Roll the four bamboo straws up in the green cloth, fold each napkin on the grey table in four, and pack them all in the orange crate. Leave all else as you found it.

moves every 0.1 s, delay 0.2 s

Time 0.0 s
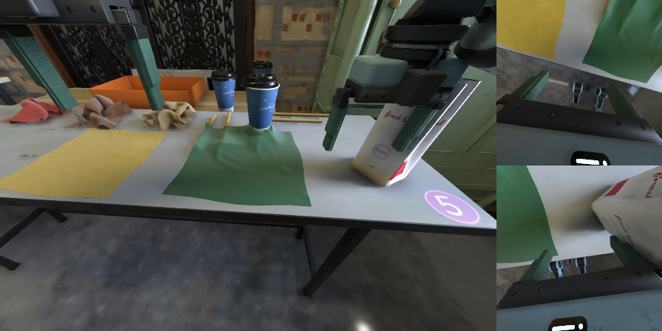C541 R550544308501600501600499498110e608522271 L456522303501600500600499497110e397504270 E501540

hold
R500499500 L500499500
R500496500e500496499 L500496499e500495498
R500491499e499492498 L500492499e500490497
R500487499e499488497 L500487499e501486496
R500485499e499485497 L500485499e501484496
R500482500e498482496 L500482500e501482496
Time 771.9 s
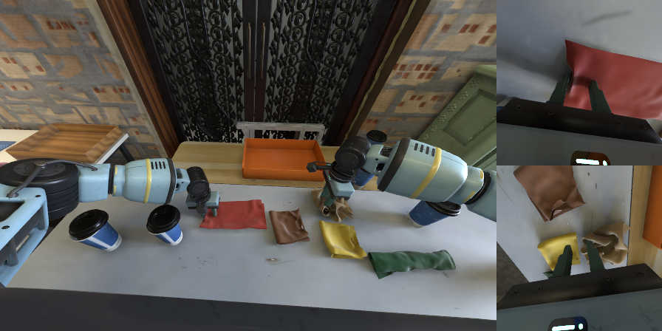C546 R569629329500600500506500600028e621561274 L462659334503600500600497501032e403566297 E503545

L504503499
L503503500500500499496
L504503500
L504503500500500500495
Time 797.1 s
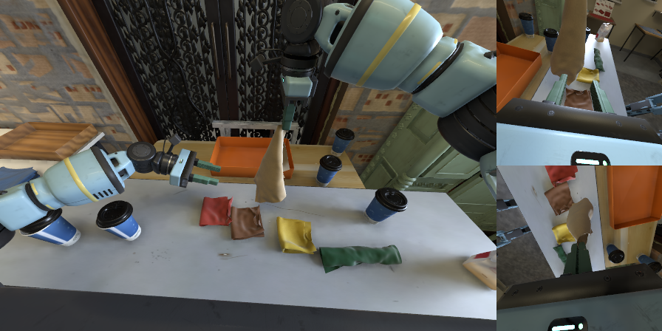C546 R526564343500600500506500600002e582528294 L478600336594534499499500400045e378572277 E503545

hold
hold
hold
hold
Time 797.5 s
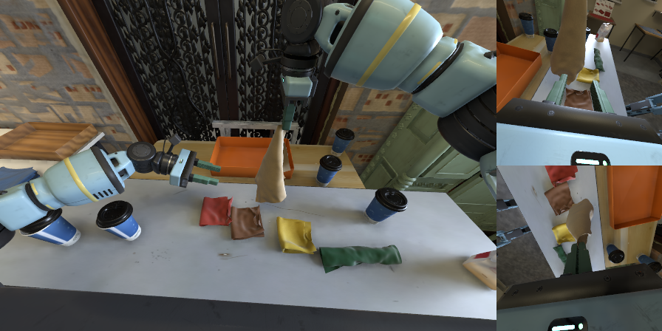C546 R526564343500600500506500600002e582528294 L478600336594534499499500400045e378572277 E503545

hold
hold
hold
hold
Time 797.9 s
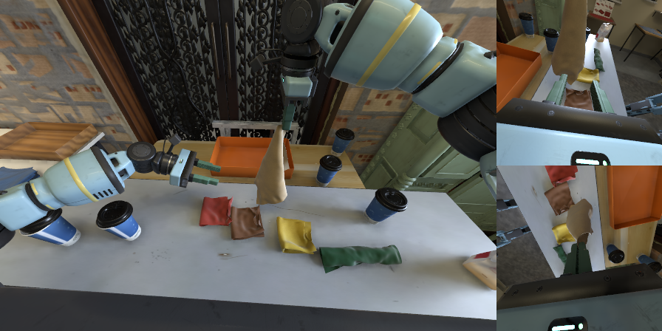C546 R526564343500600500506500600002e582528294 L478600336594534499499500400045e378572277 E503545

hold
hold
hold
hold
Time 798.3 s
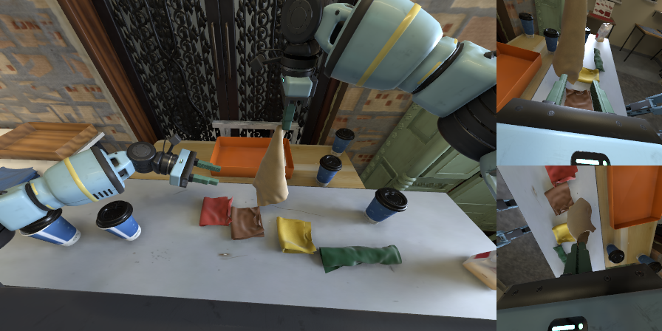C546 R526564343500600500506500600002e582528294 L478600336594534499499500400045e378572277 E503545

hold
hold
hold
hold
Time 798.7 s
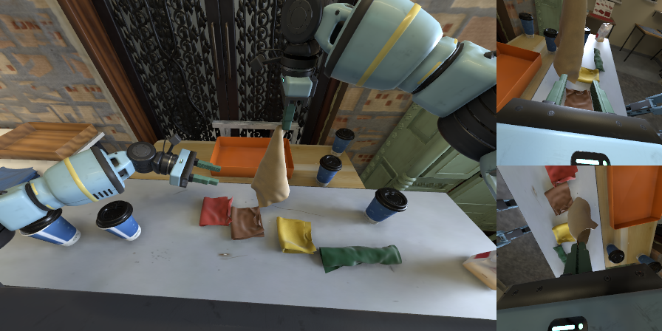C546 R526564343500600500506500600002e582528294 L478600336594534499499500400045e378572277 E503545

hold
hold
hold
hold
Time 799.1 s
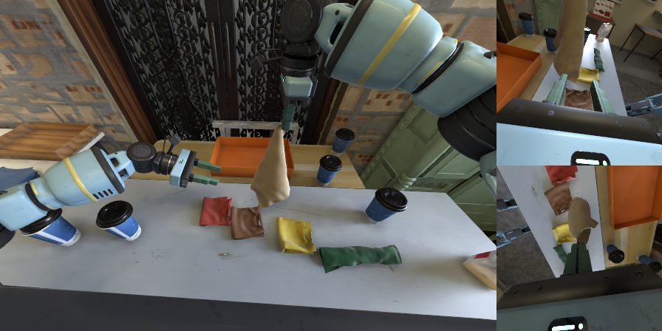C546 R526564343500600500506500600002e582528294 L478600336594534499499500400045e378572277 E503545

R500500499500495500500
R500500499500491500500
R499499498500489500500
R499499498500488501500
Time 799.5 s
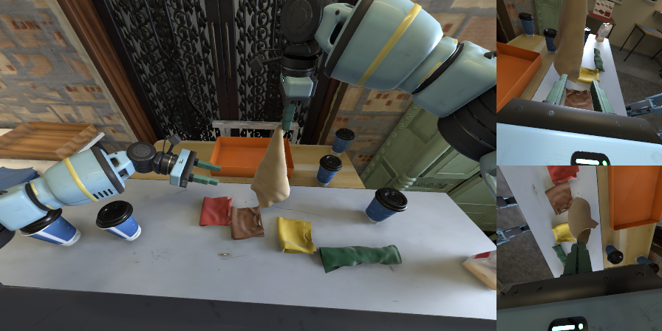C546 R526564343500600500501500600002e582528294 L478600336594534499499500400045e378572277 E503545

R499499498500488501500
R500500498500489500500
R499500498500489500500
R499500498500488500500
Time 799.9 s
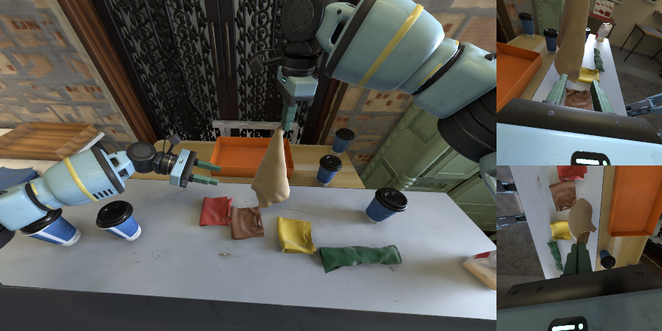C546 R525563342500600500484500599002e583528294 L478600336594534499499500400045e378572277 E503545

R499499498500485500500e503491496 L501501499498500500500
R500499499501482500500 L502503499497500500500
R500499499501481500500 L502503499496500500500
R499500499500480500500 L501503499495500500500
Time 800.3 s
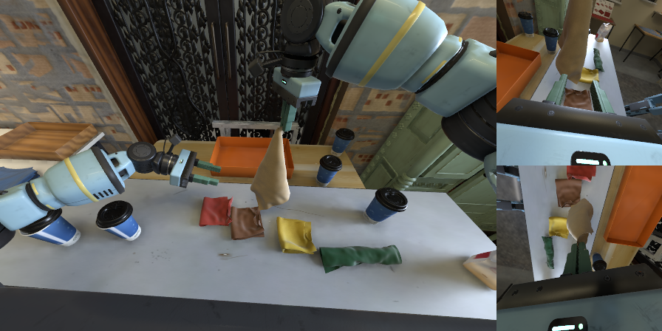C546 R525563341500600500464500593002e583527294 L478600336594534498499498400045e378572277 E503545

R499500499500480500500e499498500 L501503499495500500500
R500500499500481500500 L502503499496500500500
R500499499500481500500 L502503498496500501500
R500500499500480500500 L502503498495500501500
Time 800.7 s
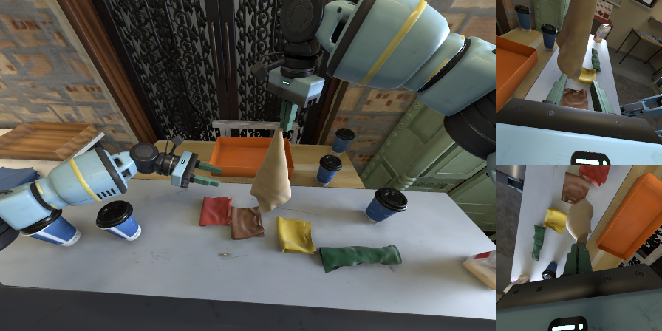C546 R525563341500600500438500578002e583527293 L479602336594534496499491400045e379572278 E503545

R499499499500480500500 L502502499495500500500
R500500498500481500500 L502503499496500500500
R500500498500481500500 L501503499496500500500
R500499499500480500500 L501503499495500500495
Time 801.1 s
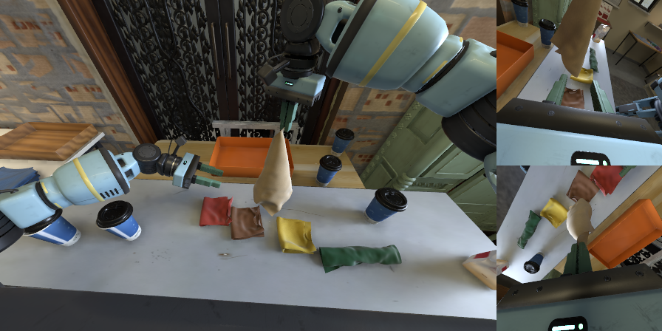C546 R525563340500600500418500557002e583527294 L480603335594534494499484401045e380573279 E503545

R499499499501480500500e501498499 L502503499495500500500
R499500499501481500500 L502503499496500501500
R500500499500481500500e501497499 L502503499496500501500
R500500499500481500500e501493498 L502503499495500500500
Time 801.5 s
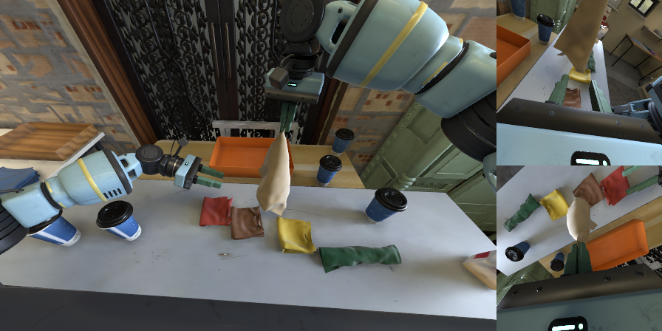C546 R525563340500600500405500530002e583528294 L480604335594534491499478403040e381573280 E503545

R500499499500481501500 L501503499495500500500
R499498499500480501500 L501502499496500500500
R499500499500480500500e499498500 L502503498496501500500
R500500499500481500500 L502503499496501500500
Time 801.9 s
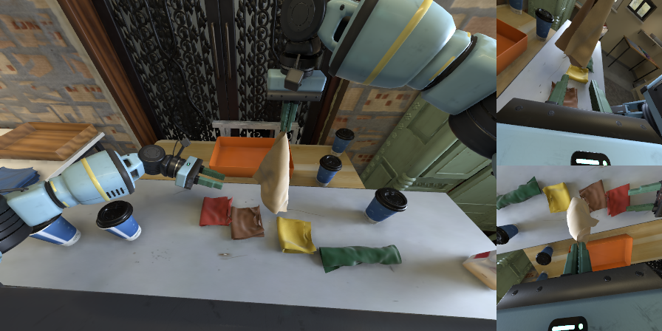C546 R525562339500600500400500505002e584526293 L481605334594534489499472404040e382574281 E503545

R500500499500485500500 L501501500497500501500e502504500
R500500499500489500500
R499500499500491500500 L500500499500500500500
R499500499500491500500
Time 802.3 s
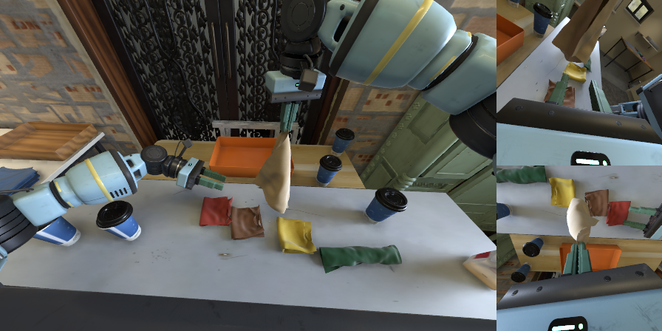C546 R524562339500600500403500476002e584526293 L482606334593534487499466406040e383575281 E503545

R500500500500491500500
R500500500500491500500
R500500499500491500500
R500500499500491500500
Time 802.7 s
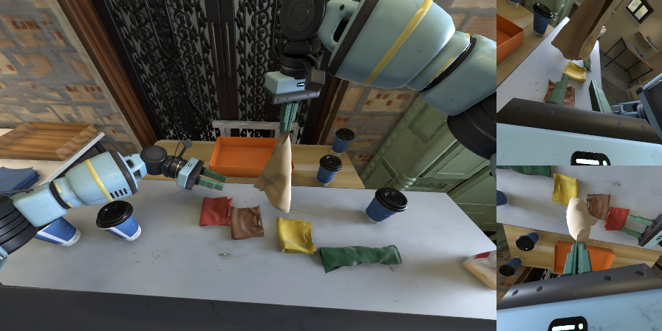C546 R524562339500600500407500463002e584526293 L482606333593533487498466406040e383575281 E503545

R500500499500491500500
R500500499500491500500
hold
R500500500500498500500
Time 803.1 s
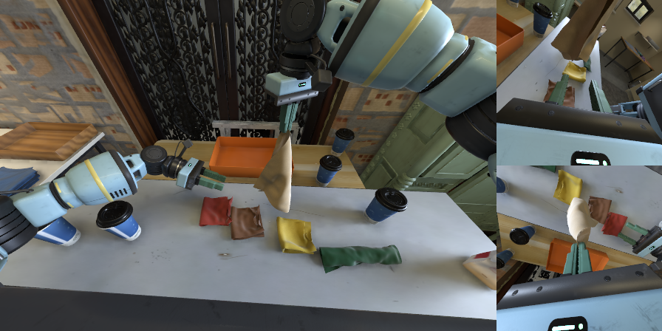C546 R524562338500600500412500452002e584527293 L482606333593533487498466406040e383575281 E503545

hold
hold
hold
hold
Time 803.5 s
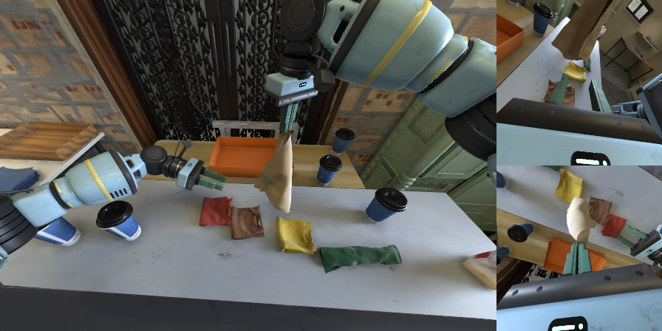C546 R524562338500600500415500448002e584527293 L482606333593533487499466406040e383575281 E503545

hold
hold
hold
hold
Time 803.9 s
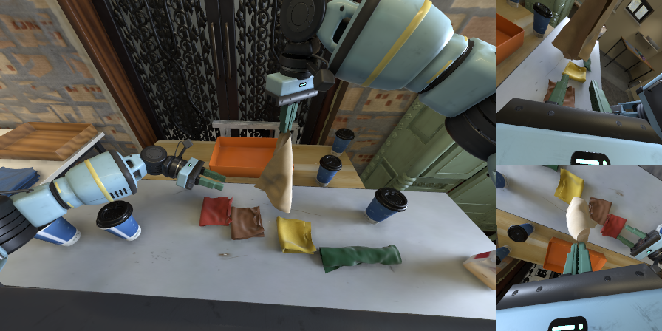C546 R524562338500600500415500448002e584527293 L482606333593533487499466406040e383575281 E503545

hold
hold
hold
hold
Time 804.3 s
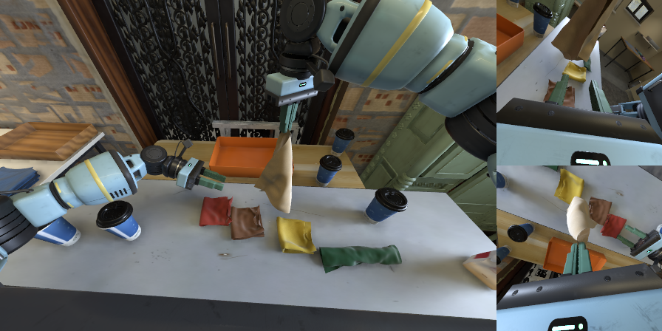C546 R524562338500600500415500448002e584527293 L482606333593533487499466406040e383575281 E503545

hold
hold
hold
hold
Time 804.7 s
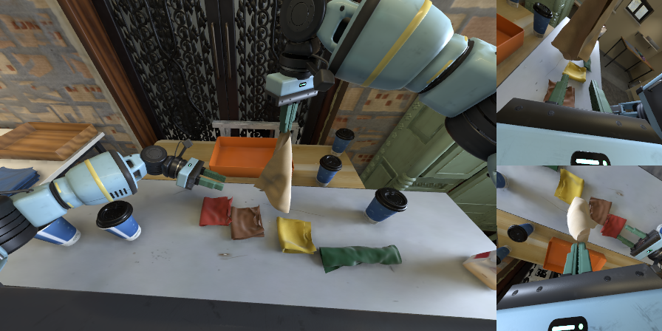C546 R524562338500600500415500448002e584527293 L482606333593533487499466406040e383575281 E503545

hold
hold
hold
hold
